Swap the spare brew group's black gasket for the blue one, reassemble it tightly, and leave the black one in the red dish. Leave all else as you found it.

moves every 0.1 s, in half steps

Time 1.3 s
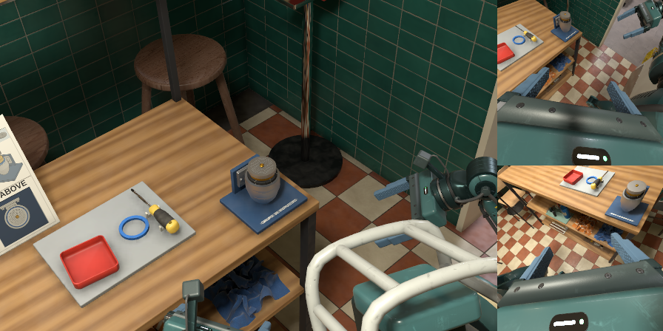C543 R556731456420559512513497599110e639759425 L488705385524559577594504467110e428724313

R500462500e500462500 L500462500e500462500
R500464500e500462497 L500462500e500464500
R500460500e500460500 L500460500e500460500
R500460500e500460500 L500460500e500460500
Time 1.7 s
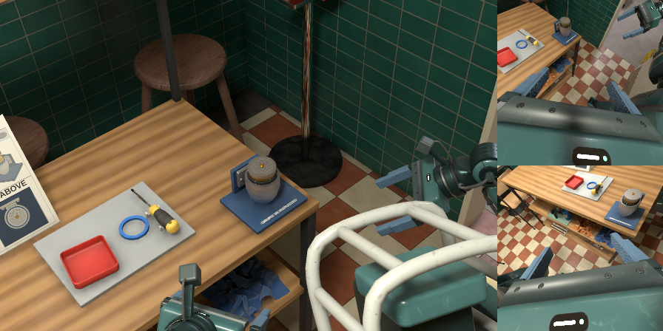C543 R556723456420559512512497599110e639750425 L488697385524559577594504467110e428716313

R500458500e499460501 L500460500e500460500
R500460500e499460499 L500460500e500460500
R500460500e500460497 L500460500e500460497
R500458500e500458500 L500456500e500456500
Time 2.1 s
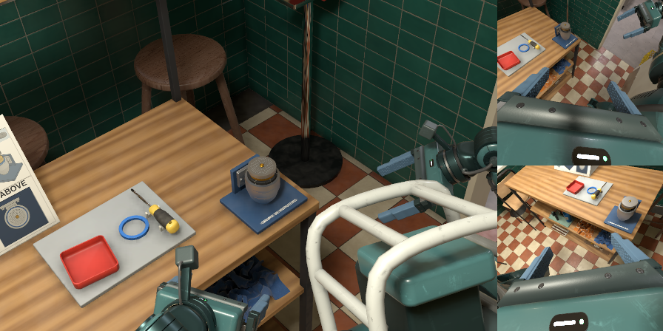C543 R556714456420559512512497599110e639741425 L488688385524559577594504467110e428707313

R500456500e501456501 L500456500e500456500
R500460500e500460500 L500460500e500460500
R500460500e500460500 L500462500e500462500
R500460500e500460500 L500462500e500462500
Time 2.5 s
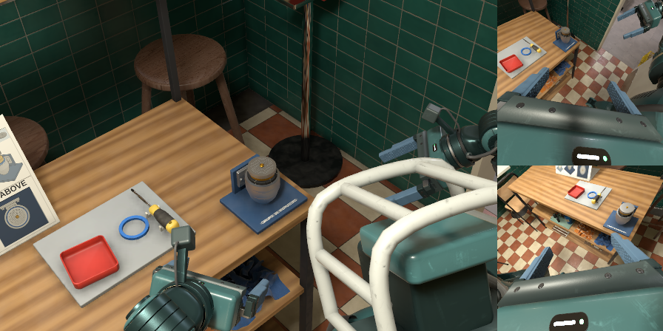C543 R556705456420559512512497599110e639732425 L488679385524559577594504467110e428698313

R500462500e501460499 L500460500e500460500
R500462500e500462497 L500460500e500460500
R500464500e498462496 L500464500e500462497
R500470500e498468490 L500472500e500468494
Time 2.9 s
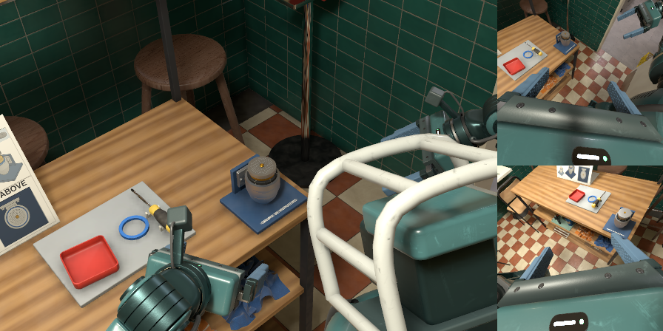C543 R556696456420559512512497599110e639723425 L488670385524559577594504467110e428689313

R500480500e500476492 L500480500e501478496
R500490500 L500490500
L500496500
hold
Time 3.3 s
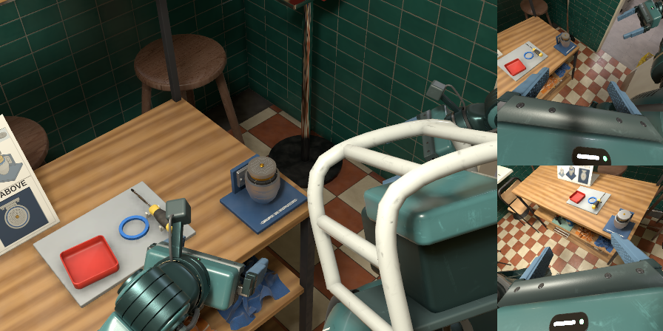C543 R556694456420559512512497599110e639721423 L488668385524559577594504467110e428686312

hold
hold
hold
B503497499
B507493498
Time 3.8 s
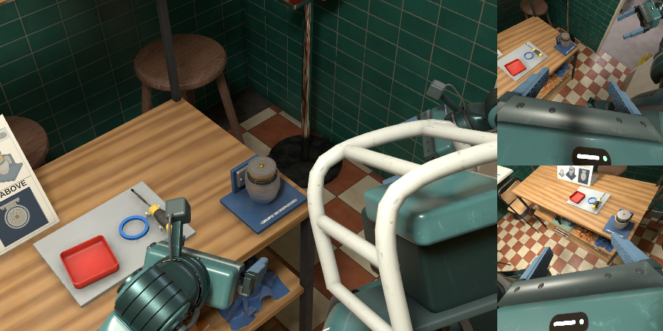C543 R556693456420559512513497599110e639720424 L488667385524559577594504467110e428686313

B512488498
B516483497
B520479496
B524475494
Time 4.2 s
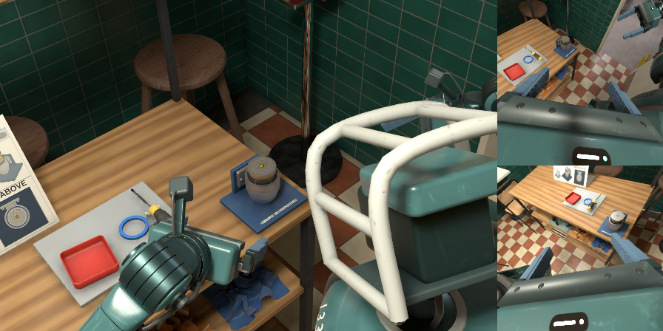C543 R557693466420559513514497599110e639720433 L489667395525559577594504466110e428686323

B528472494
B531469493
B532467493
B534465492
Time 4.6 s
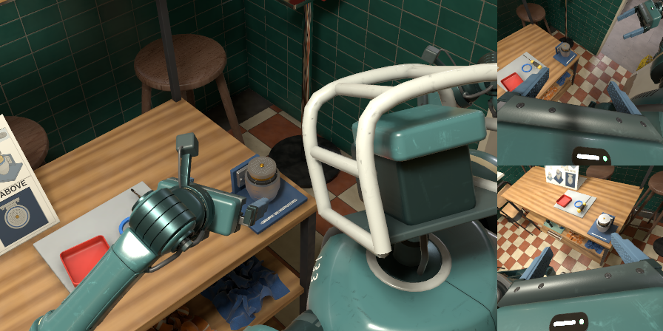C543 R559694484421559514516497599110e641720450 L489667415527559576593504464110e427686345

B536463492
B536462492
B536462492
B536463492
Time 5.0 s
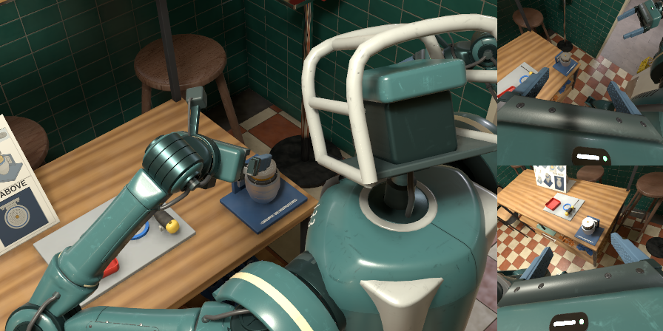C543 R562694507421559516518497598110e643720470 L491667439529559575593504462110e427686370

B535465493
B533467493
B530469493
B527471494
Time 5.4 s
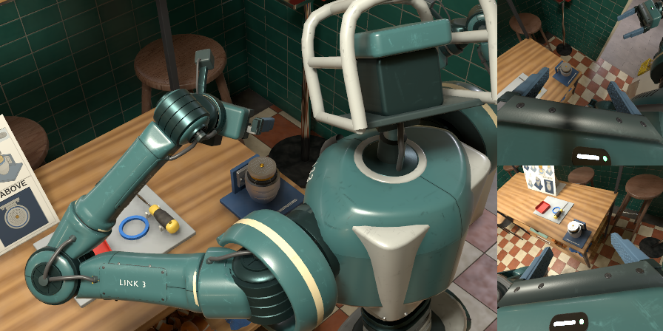C543 R565694528421559518520497598110e645720489 L492667462530559575592504460110e427686394

B524475495
B521479495
B517483496
B513487497
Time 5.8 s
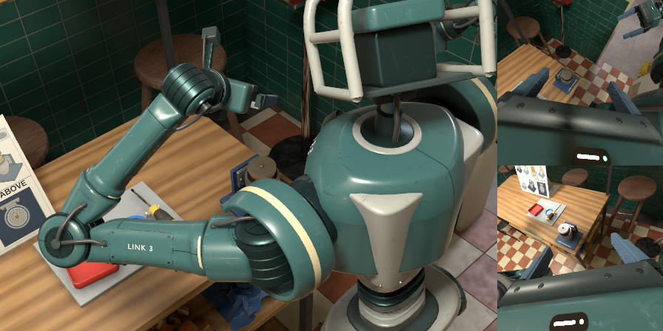C543 R568694541422559519521497598110e647720501 L494668476531559574591504459110e427686409

B508492498
hold
hold
hold
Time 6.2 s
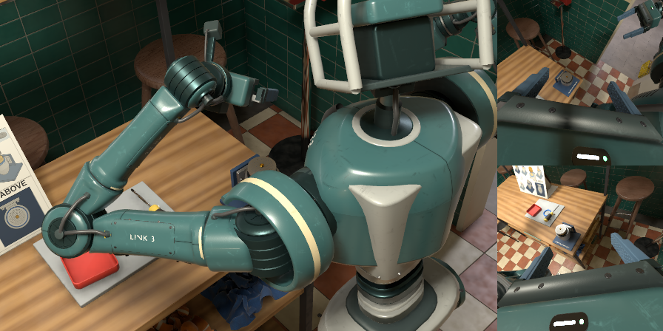C543 R568693543422559519522497598110e648720503 L494667479532559574591504458110e427686413

hold
hold
hold
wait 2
L501500501
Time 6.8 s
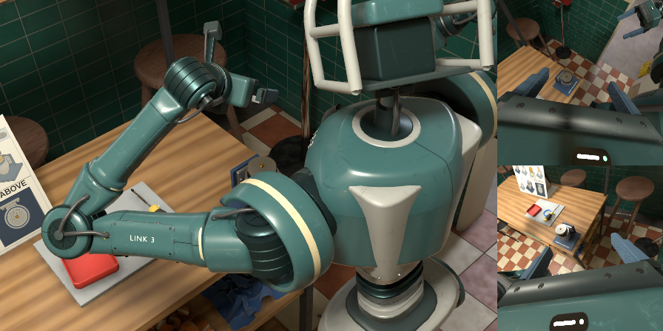C543 R568693543422559519522497598110e647720503 L494667479532559574591504458110e427686412

L506500503500504497500
L513502507501508496500e499508499
L517502511504514493500e501510496
L522502515505516489500e503516497
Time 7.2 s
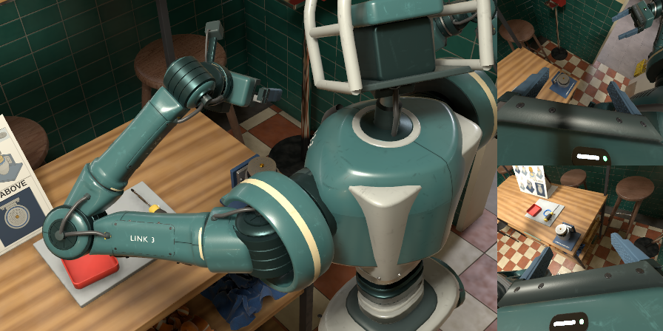C543 R568693543422559519522497598110e648720503 L497668480538557573588501453110e427687412

L527502518505520486500e501524499
L532500522508522483500e504524501
L532496525512524479500e504528496
L532494528515522476500e503532491
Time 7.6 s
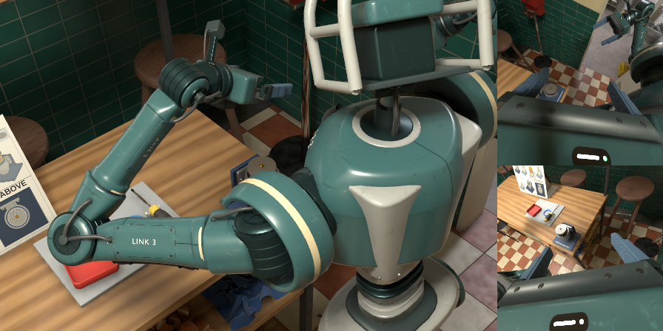C543 R568694543422559519522497598110e648720503 L503668485556547569579494439110e428693412

L528492532519520471500e507534493
L521490536522518468500e508538491
L511488541525512466500e510542490
L500488547526506464500e511542488
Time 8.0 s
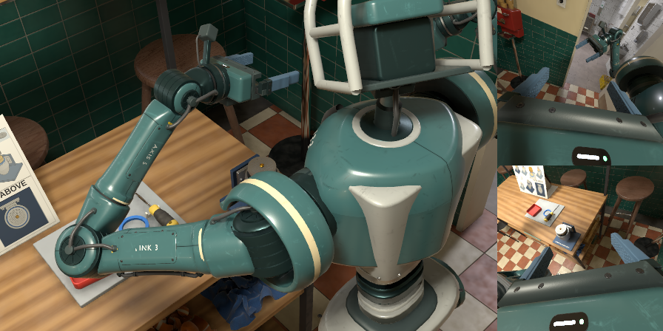C543 R568694543422559519522497598110e648720503 L507665493573521566568488428110e430700411

L488492553527498463500e512546487
L473498557529490461500e514544486
L457510559526480461500e517546483
L441522562523470464500e518544481
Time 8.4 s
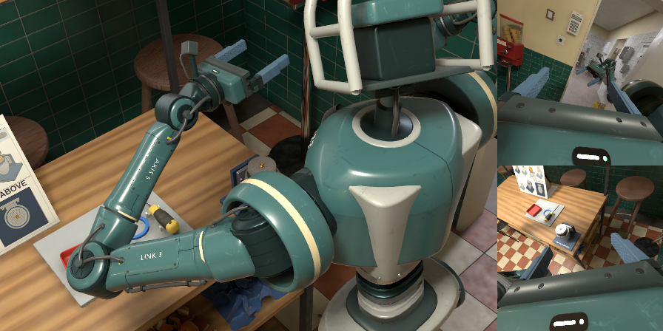C543 R568694543422559519522497598110e648720503 L502665505569487571569483430110e433710408

L429538562522462468500e519542480
L419558558516454471500e521542478
L412578551509448476500e519540477
L406596540504444482500e521536475
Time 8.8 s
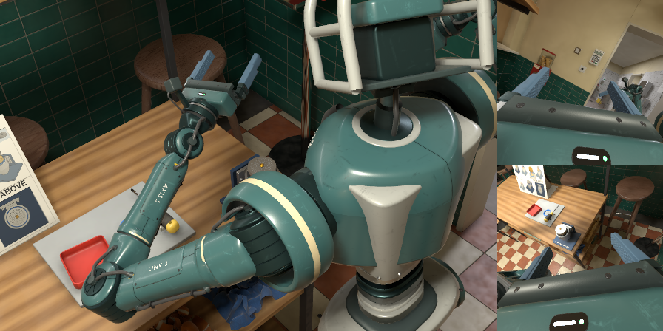C543 R568694543422559519522497598110e648720503 L485677518538465586584474452110e438720404

L403612529495440487500e521534475
L408626515489438495500e522532474
L414636500482440499500e524530475
L422640483477442500500e524526475
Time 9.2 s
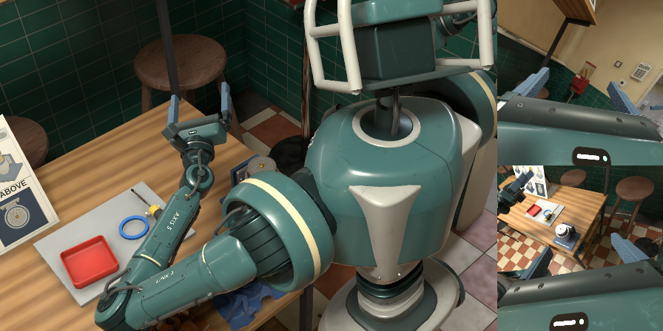C543 R568693543422559519522497598110e647720503 L465704521494470595595468496110e443727398

L431638470473446505500e521524478
L443634459470450508500e521524478
L452626452468454508500e521522481
L463614446469460509500e519518483
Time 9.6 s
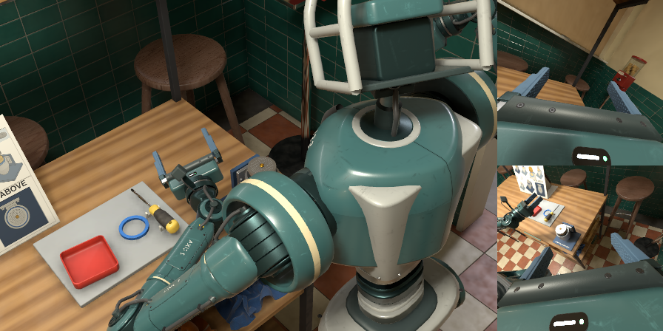C543 R568693543422559519522497598110e648720503 L452734513459490591590476538110e447732393

L472602445469466509500e518516484
L479588447470472508500e515514484
L483570451473476508500e512510487
L488556458479482508500e510508490
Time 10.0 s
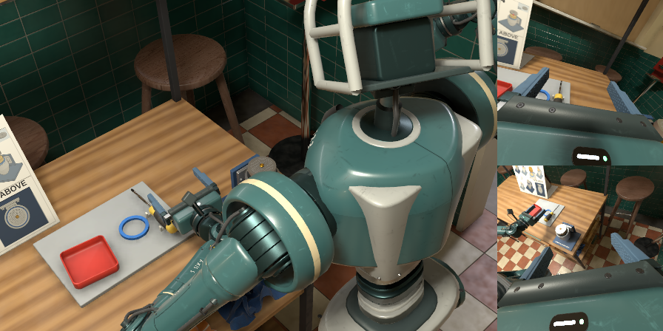C543 R568693543422559519522497598110e648720503 L447753501440505580580493560110e451735389

L494542466485486505500e510506493
L497526477490490502500
L498512490496496502500
hold
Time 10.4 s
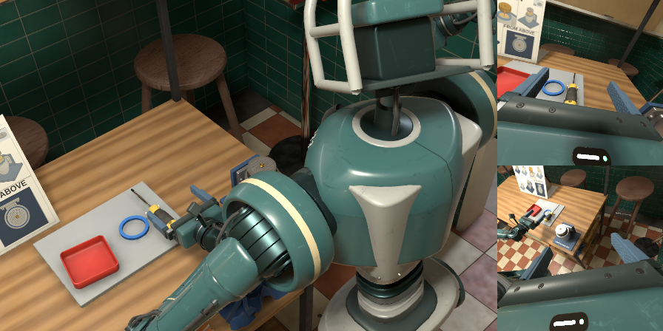C543 R568693543422559519522497598110e647720503 L446760496434509575575500566110e452736388

hold
hold
R499506507499502501480 L500502500500500500460
R496516516497504503500 L500506500500500500460
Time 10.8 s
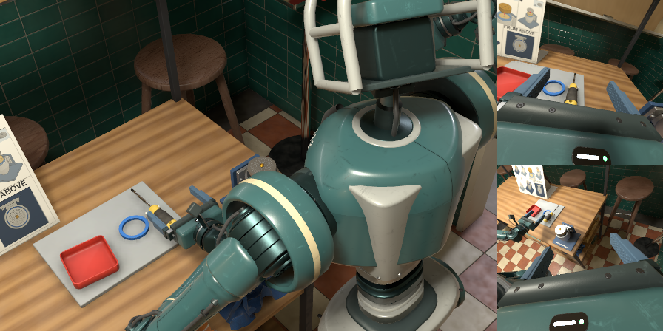C543 R568694544421559520523498597103e647721503 L446760496434509575575500566103e452736388

R491530527493506504500 L501512501499500499460
R485544539490510507500 L501518501499500499460
R480560547487512507500 L500522500500500500466
R473570552485516505500 L500524500
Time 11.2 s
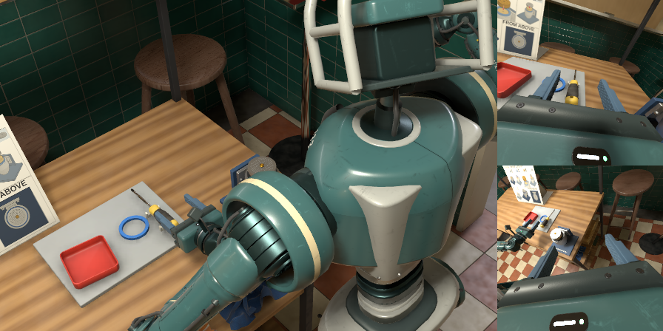C543 R564706553420557521530507595090e647724500 L446764496434510575575500566067e453737389

R464574552484518499500 L500526500
R456576549483520495500 L500526500
R449574545483520489500 L500524500
R447570538484520485500 L500520500
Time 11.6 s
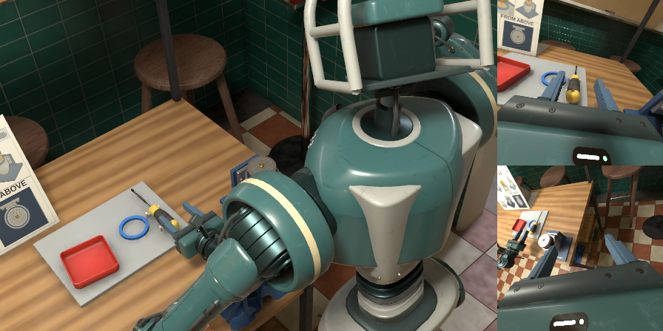C543 R554722564427564524544517588090e646721505 L446769496434510575575500566056e455738389

R445562528485520481500 L500514500
R447554515485518478500e492428581 L500508500
R456546502487514476500e486422578
R466538492490512476500e479440566
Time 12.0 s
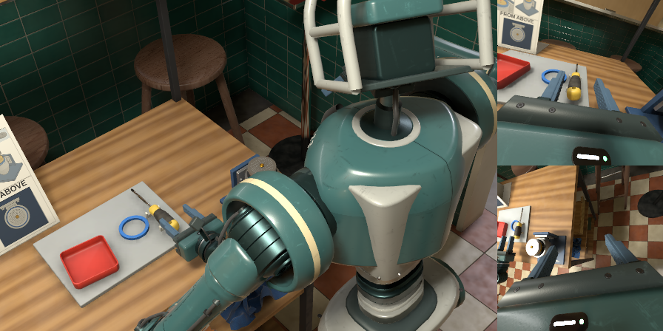C543 R544734566442578524557517581090e644707521 L446771496434510575575500566056e455739390

R473534485491510475500e462478555
R477532481491510472500e446516545
R478532482491510472500
R478532485492508470500e430536535 L500500500
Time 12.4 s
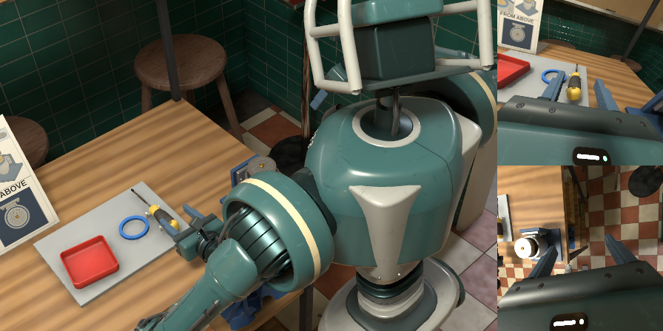C543 R539741562461589522566510575090e633708531 L446771496434510575575500566056e455739390

R480530492494506472500e431530531
R483528500495504473500
R487522505495504479500
R490514504498502487500
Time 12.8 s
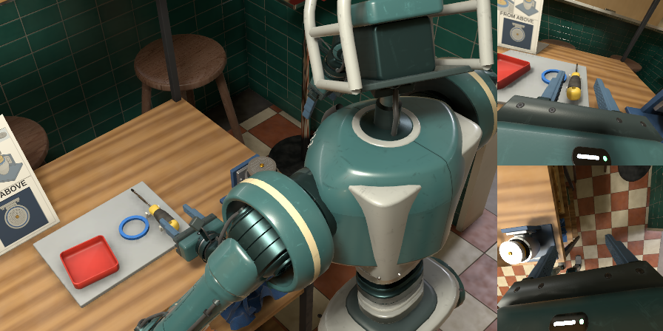C543 R536747563478596520570501572090e619715537 L446771496434510575575500566056e455739390

R496508502498500493500
R500504500500500497500
hold
hold
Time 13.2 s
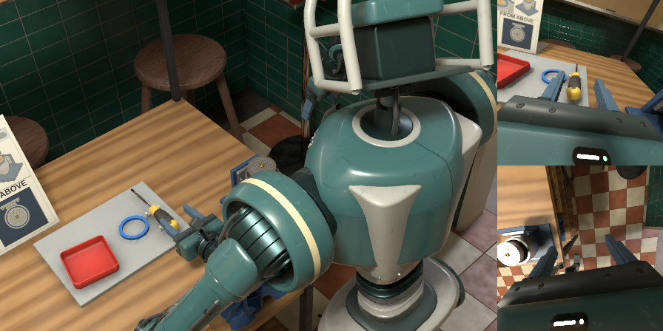C543 R535748563480596520570500572090e617715537 L446771496434510575575500566056e455739390

L500500500500500500496
L497504503
L494510506
L489520509
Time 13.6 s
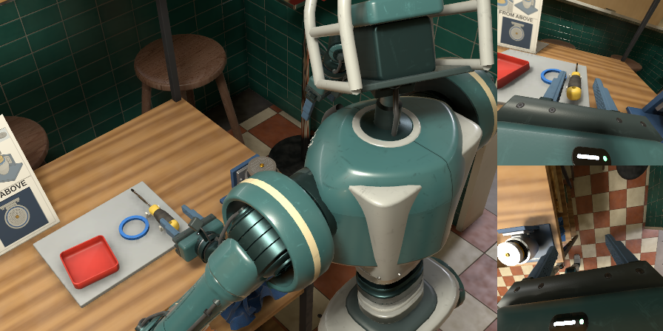C543 R535748563480596520570500572090e617715537 L445772497435510575575500566052e456739390

L485530513
L481534517
L481536517
L483530515
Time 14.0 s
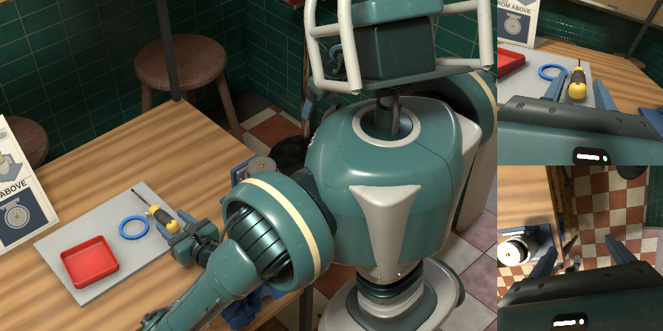C543 R535748563480596520570500572090e617715537 L441780501434510575575500566052e457741394

L489522512
L493512507
L496508504
hold
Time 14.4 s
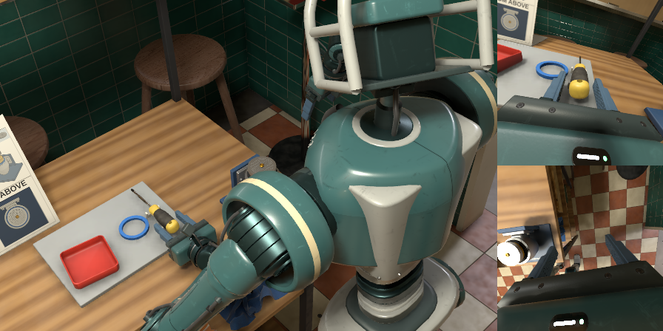C543 R535748563480596520570500572090e617715537 L439782502434510575575500566052e458741397

hold
hold
L500500500499500499460
L500500500500500500460
L500500500500500500460
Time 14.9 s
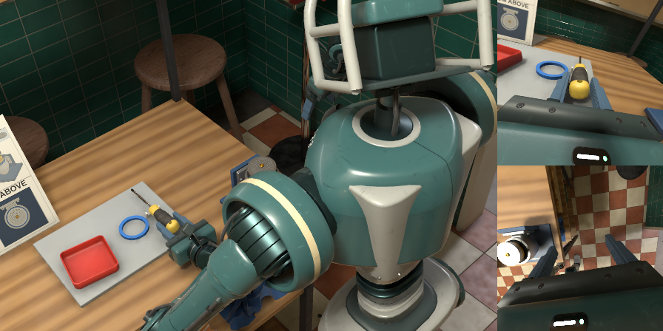C543 R535748563480596520570500572090e617715537 L439782502434510575575500566034e458741397

L500500500500500500462
hold
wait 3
L500492500
L500482500
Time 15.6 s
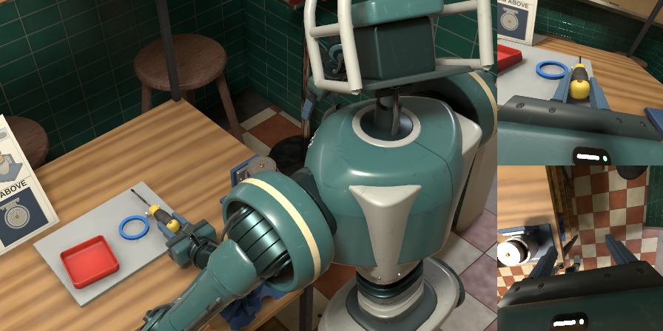C543 R535748563480596520570500572090e617715537 L439782502435510575575500566033e458741396

L501462499499502499500
L503446497496504499500e473478482
L507430493493508496500e461466474
L510422490487510493500
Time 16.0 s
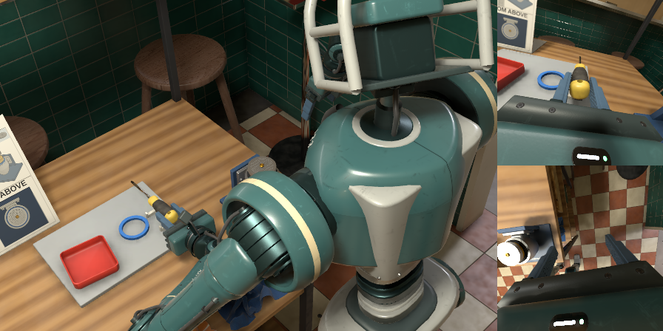C543 R535748563480596520570500572090e617715537 L440771501437514576577501563033e452737392

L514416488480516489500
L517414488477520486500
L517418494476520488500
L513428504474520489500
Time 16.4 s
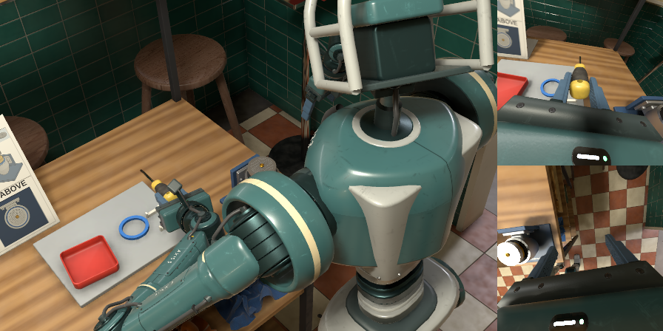C543 R535748563480596520570500572090e617715537 L444753499450533580585503552033e442724387

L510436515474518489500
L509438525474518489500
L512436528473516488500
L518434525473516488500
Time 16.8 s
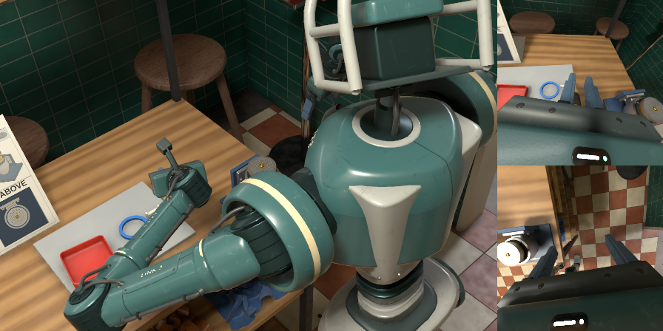C543 R535748563480596520570500572090e617715537 L446739503464552577592505540013e433712393

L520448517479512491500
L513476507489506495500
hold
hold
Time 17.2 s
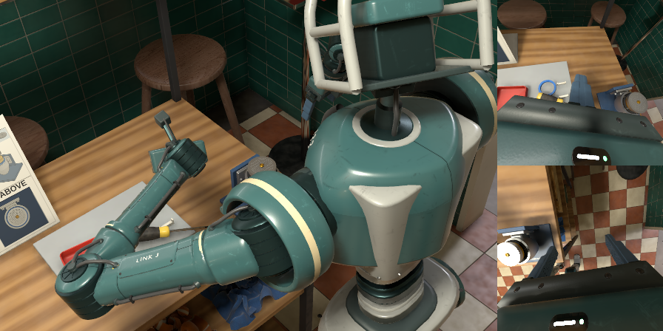C543 R535748563480596520570500572090e617715537 L449732506471561573594505534000e431706399

L500500500
L500500500500500500540
L500500500500500500540
L500500500500500500540
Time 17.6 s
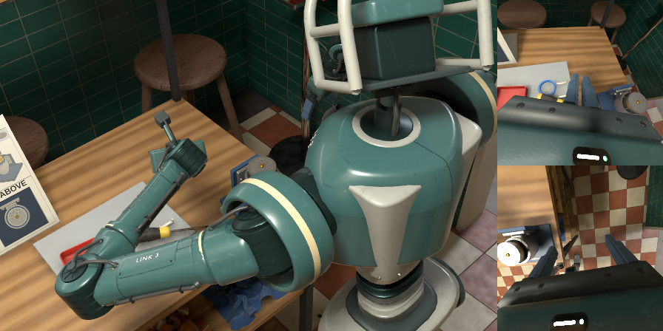C543 R535748563480596520570500572090e617715537 L449732506471561573594505534012e431706399

L500500500500500500540
L500500500500500500535
hold
hold
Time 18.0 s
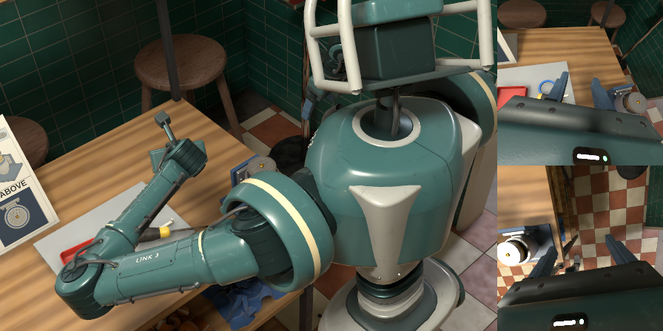C543 R535748563480596520570500572090e617715537 L449732506471561573594505534048e431706399

hold
hold
hold
L499504499500496497500
